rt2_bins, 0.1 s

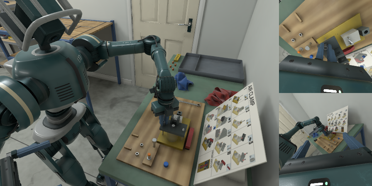R 293 -302 1149, 57 82 -7, 77 -57 -30, 110. L 477 114 969, 0 0 -100, 72 69 0, 12. Base. Camera 600 -424 1542, -33 73 -60, 92 39 -3

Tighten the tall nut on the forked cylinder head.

0 128 128 128 128 128 128 0 128 128 128 128 128 128 255 128 128 128
